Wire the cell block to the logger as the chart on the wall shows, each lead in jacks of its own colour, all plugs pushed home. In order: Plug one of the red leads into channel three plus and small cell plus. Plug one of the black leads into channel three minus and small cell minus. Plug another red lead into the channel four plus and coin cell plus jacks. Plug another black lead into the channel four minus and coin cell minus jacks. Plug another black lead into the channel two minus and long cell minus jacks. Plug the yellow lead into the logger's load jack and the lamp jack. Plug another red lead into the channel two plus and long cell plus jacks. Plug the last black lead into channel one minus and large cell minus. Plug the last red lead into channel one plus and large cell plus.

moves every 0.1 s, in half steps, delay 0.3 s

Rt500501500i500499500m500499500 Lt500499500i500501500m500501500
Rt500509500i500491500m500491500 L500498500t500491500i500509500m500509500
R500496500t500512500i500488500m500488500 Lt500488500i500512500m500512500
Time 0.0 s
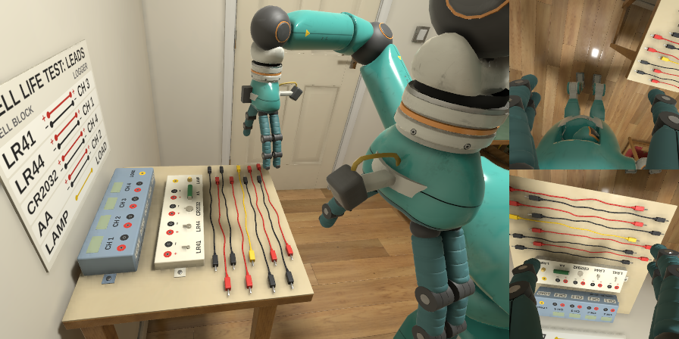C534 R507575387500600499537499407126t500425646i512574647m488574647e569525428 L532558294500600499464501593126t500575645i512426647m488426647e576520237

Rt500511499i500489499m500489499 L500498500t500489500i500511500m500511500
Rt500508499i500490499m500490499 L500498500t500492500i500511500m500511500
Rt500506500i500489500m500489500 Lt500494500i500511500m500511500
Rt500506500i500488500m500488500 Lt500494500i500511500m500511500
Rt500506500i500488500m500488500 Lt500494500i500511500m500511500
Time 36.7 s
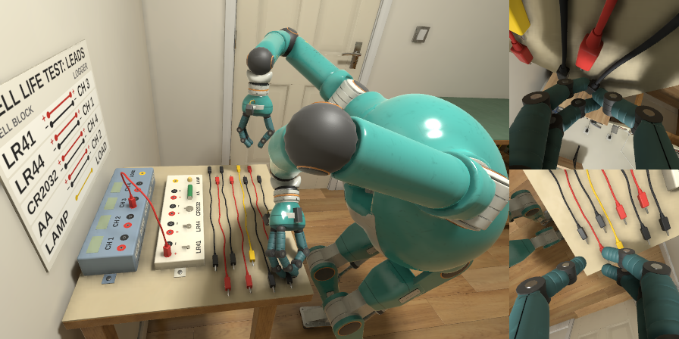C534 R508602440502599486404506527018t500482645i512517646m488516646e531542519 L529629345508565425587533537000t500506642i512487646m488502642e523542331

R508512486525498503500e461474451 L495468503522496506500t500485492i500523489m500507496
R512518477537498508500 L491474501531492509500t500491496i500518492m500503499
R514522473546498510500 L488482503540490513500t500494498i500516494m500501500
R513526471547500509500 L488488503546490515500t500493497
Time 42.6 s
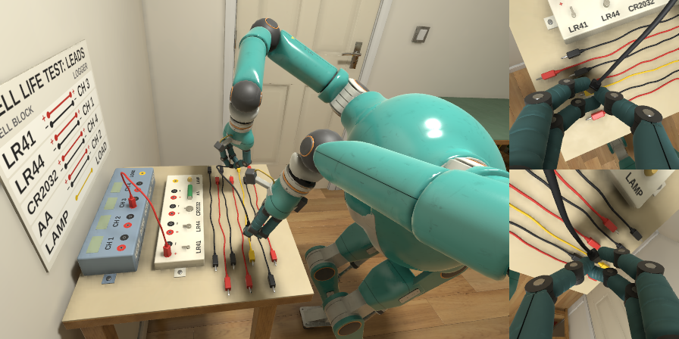C534 R492610421490597524422478558000t500492644i512512647m488499643e509533476 L507608356460590515522494597000t500509645i512488647m488501643e561539281

R428480473454516513500t500512495i500482493m500496498 L458502520511462514500
R418486468454514513500 L458504520513462513500
R411492464454514513500t500515493i500480491m500493496 L458504520513462513500
R410492463454516513500t500517491i500477489m500491495 L457504521511464514500
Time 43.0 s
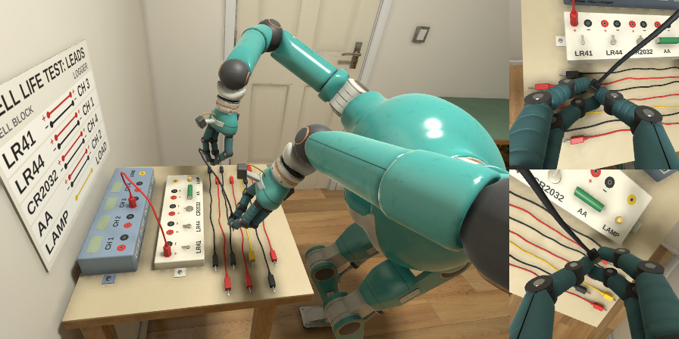C534 R478603415481598492432493573000t500492644i512512647m488499643e513534489 L498606360447584509494486599000t500509645i512488647m488501643e554537286

R412492462454516513500t500520489i500475487m500489494e491526505 L462502518510468513500
R415496460457514514500t500523486i500472485m500487492e487530498 L469502514508472509500
R434508451469510511500t500525484i500470483m500486491e479530480 L482502509506482506500
R455520448482506506500e476522463 L492500502
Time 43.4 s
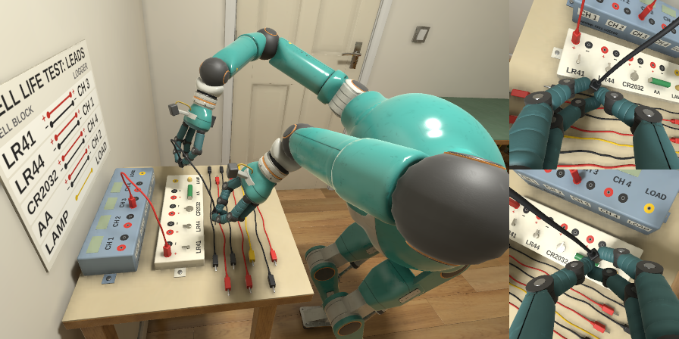C534 R458601407469587462440513579000t500492644i512512647m488497643e511541494 L488607365437578500470476592000t500509645i512488647m488501643e544538295

R475518459490502503500i500469483m500486492
R489512478
R498504492t500522487i500470484m500488493
Rt500517491i500475487m500492495 L501500502
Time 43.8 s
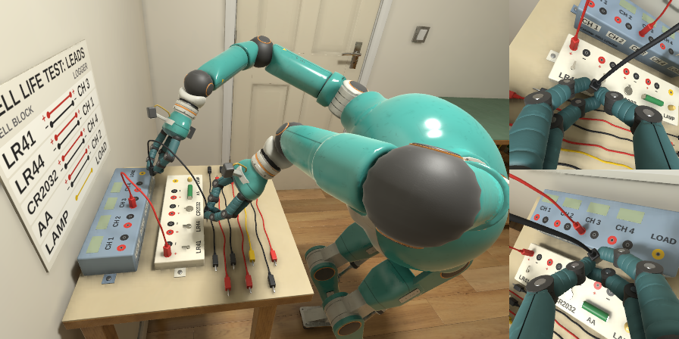C534 R445602396461576448445526579000t500493643i512512647m488496642e507546490 L484607366435576495461472587000t500509645i512488647m488501643e539539300

Rt500511495i500479490m500497498
Rt500508497i500482492m500499500
R499500498t500509496m500498499
R491504489500502500500
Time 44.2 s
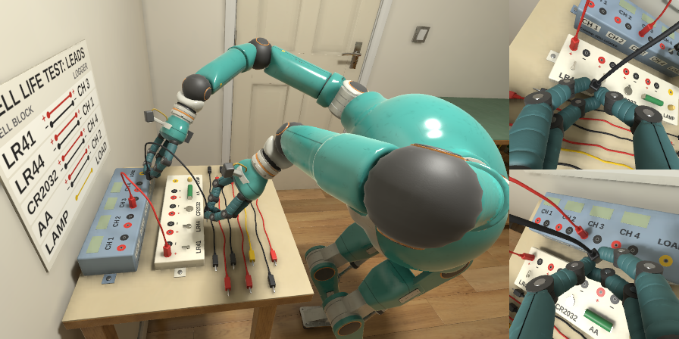C534 R444603395461575447444526579000t500493643i512512647m488496642e506548488 L484607366435576495461472587000t500509645i512488647m488501643e539539299

R480508479501502502500
R472512468502500503500
R470514465502500503500
R477516474502502503500
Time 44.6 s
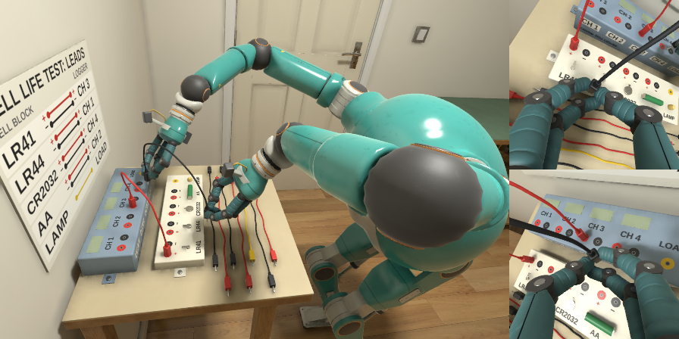C534 R443603394460575448445526579000t500492644i512512647m488497643e506548487 L484607366435576495461472588000t500509645i512488647m488501643e539539299

R487516487
R494518494
R499518498
R500516500
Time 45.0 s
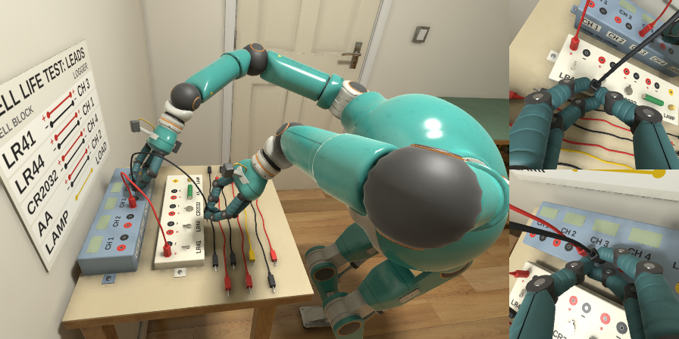C534 R437607387458575449445523580000t500492644i512512647m488497643e503550478 L484607366435576495461472587000t500509645i512488647m488501643e539539299

R500514500
R502512499
R500512500t500514494i500480490m500495497
R500510500t500517492i500477489m500493496
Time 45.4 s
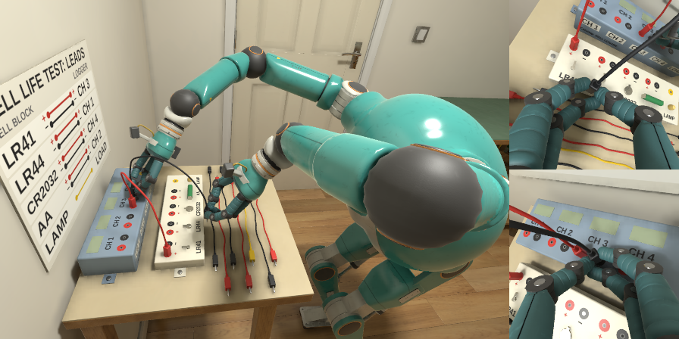C534 R437610386458575449445524580000t500492644i512512647m488497643e502552477 L484607366435576495461472588000t500509645i512488647m488501643e539539300

Rt500520489i500475487m500490494
Rt500522487i500473485m500489493
Rt500525485i500471484m500487492
Rt500526484i500470483m500487491
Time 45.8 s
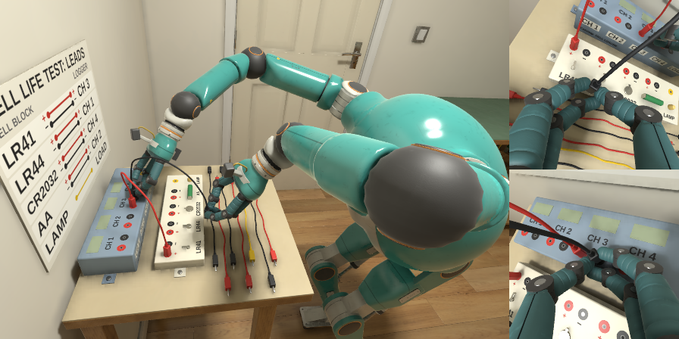C534 R437611386458575449445523580000t500492644i512512647m488497643e502553477 L484607366435576495461472588000t500509645i512488647m488501643e539539299

R500510500
R500516500i500469483m500487492
R500524500
R500530500
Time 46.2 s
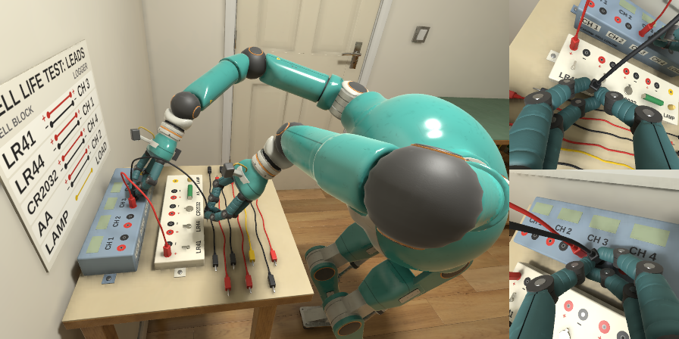C534 R437611386458575449445523580000t500493644i512512647m488495642e502553477 L484607366435576495461472588000t500509645i512488647m488501643e539539299

R501532502
R501534502
Rt500527483i500472486
hold
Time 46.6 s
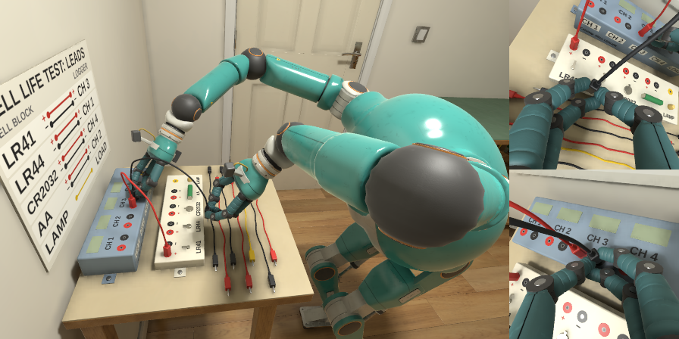C534 R437612386457574448445524580000t500493643i512512647m488495642e502554477 L485607366435575495461472588000t500509645i512488647m488501643e539539299

hold
R500518500t500523486i500475488m500489493
R500510500t500510495i500489496m500495497
R500504500t500499500i500501500m500501500
R500500500t500498500i500501500m500502500
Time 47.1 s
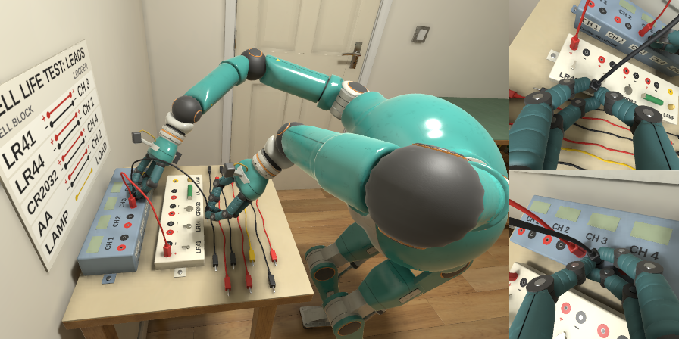C534 R437613386457574448445524580000t500493643i512512647m488495642e501554477 L485607366435575495461472588000t500509645i512488647m488501643e539539299

R502498499t500497500i500502500m500503500
R502496499t500497500i500503500m500504500 L498500501500498500500i500518492
R505488504t500496501i500503499m500513503 L493500504500486500500
R509476511t500495502m500515504 L486502508500474500500e473492544
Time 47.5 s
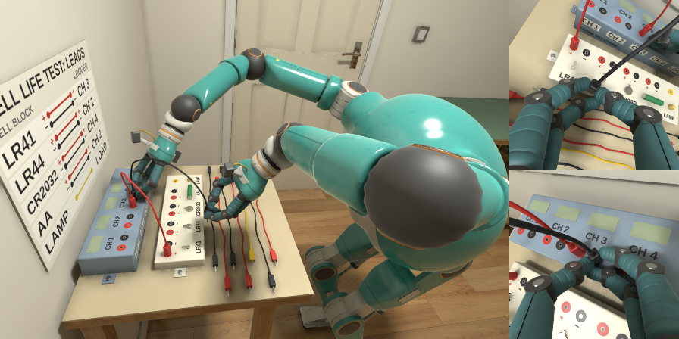C534 R437613386458575449445523580000t500491644i512514648m488497642e501554477 L484607366435576495461472588000t500509645i512488647m488501643e539539299

R514458520m500513504 L480502514498462501500
R522448529t500495501m500509502 L474502515498454501500
R532446550i500499500m500506501e528464555 L469506511498458501500
R544454567502496499500e538466571 L470514504500466500500
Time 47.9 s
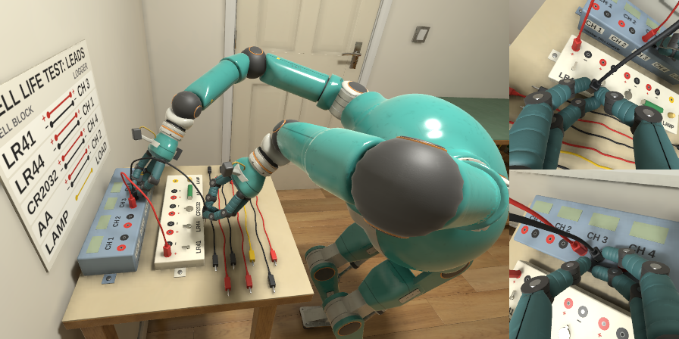C534 R438610387458575449445523580008t500487644i512517647m488507644e502552479 L483607367435576489452472583000t500509645i512488647m488501643e536538304

R560470574507490496500 L470522492500480500500
R574486573513484495500 L470524485
R581494570518478494500 L479518489
R585500568519474493500 L491508496
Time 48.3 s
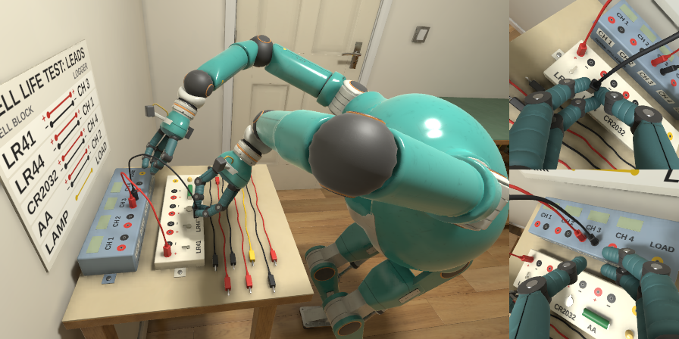C534 R445599398458575449444523580017t500482645i512517647m488516646e508545491 L477609368442575469429472565000t500509645i512488647m488501643e528540318

R588500569520472490500
R587500567522472489500e545490548
R587504567524468490500
R586508565526464489500
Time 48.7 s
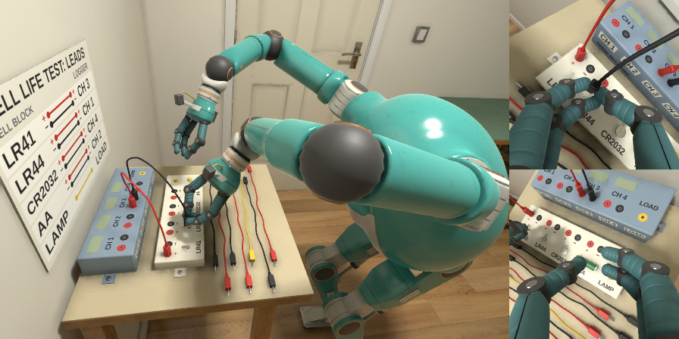C534 R460597412467581452435517574017t500482645i512517647m488516646e518543506 L472612366443575467427472563000t500509645i512488647m488501643e527543318

R584512566528462488500
R583512565531462489500
R582514563531462489500
R577512559528464488500
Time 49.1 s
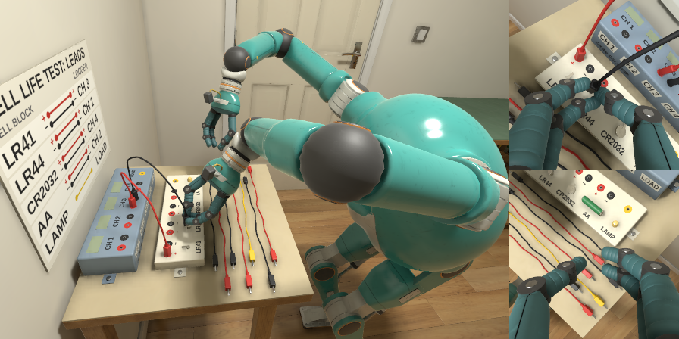C534 R482598429484591462419509557017t500482645i512517647m488516646e528543516 L472612366442575467428472563000t500509645i512488647m488501643e527543318

R556508543520474490500
R533506524513484495500
R515504510
R504500502503496498500
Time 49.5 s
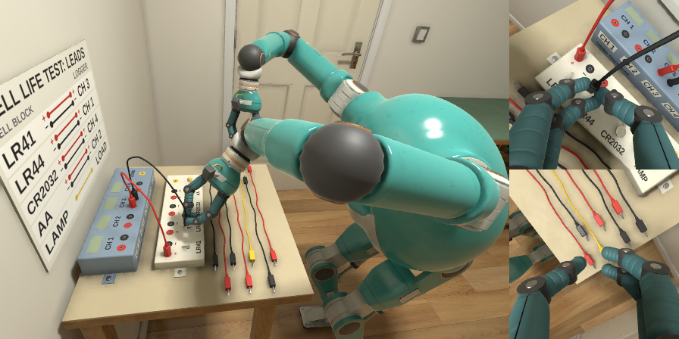C534 R501601443499598480406506534017t500482645i512517647m488516646e534544522 L472612366442575467428472563000t500509645i512488647m488501643e527543318

R500500500502498499500
hold
hold
hold
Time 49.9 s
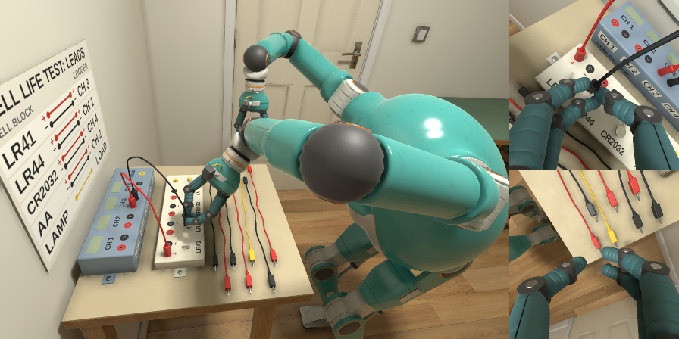C534 R505602447503599486404506527017t500482645i512517647m488516646e535544523 L472612366442575467428472563000t500509645i512488647m488501643e527543318

L489502490
L476506479
L467510473
L464512470e503506486
Re503494501 L473512479500502500500
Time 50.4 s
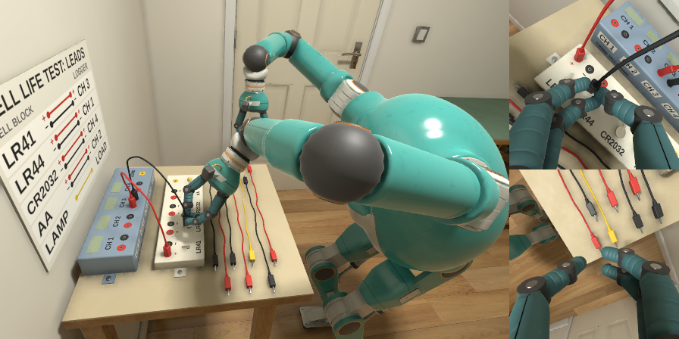C534 R505602447503599487404506527017t500482645i512517647m488516646e535544523 L472612366442575467428472563000t500509645i512488647m488501643e527543318

L487512489
L495516496
L497518499
L498518501
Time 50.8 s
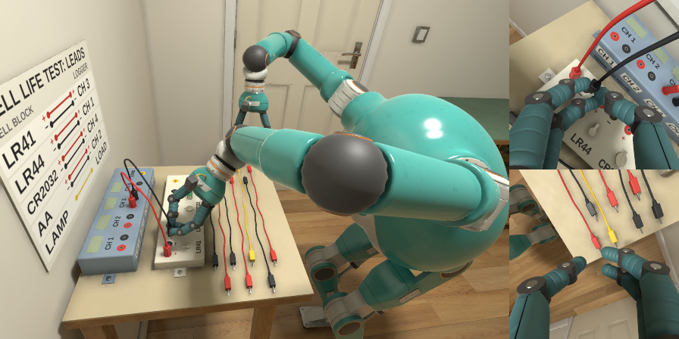C534 R505602447503599487404506527017t500482645i512517647m488516646e535544523 L464615360443575467428472563000t500509645i512488647m488501643e527544315

L500516500
L502512499
Lt500487494i500520490m500506497
L499508498t500483492i500522489m500508496
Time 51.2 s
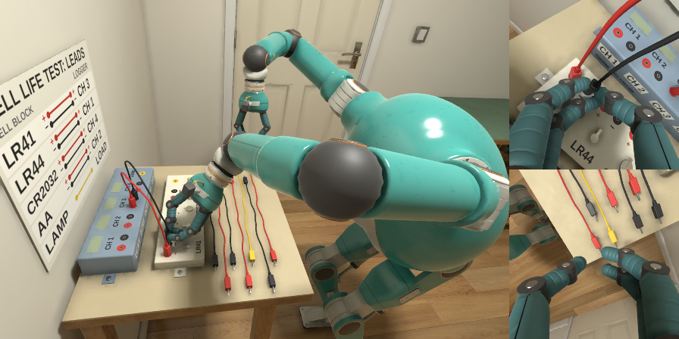C534 R505602447503599487404506527017t500482645i512517647m488516646e535543522 L463619359442575468428472564000t500509645i512488647m488501643e526547315

Lt500480489i500524487m500510494
Lt500478487i500526485m500511493
Lt500475485i500529484m500513492
Lt500474485i500530483m500514492
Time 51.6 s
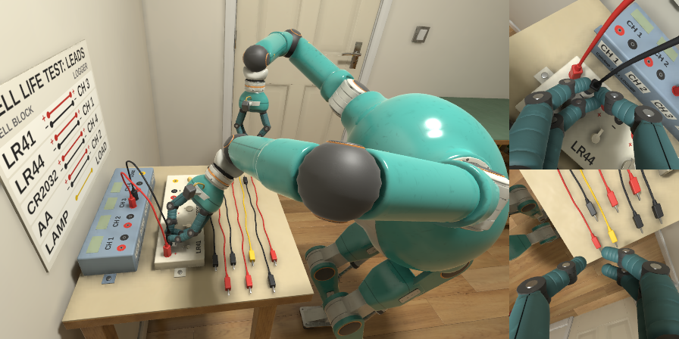C534 R505602447503599487404506527017t500482645i512517647m488516646e535543522 L464620360442575468428472564000t500509645i512489646m488502643e526547315

L500506500m500513492
L502510499
L501518497
L501526497
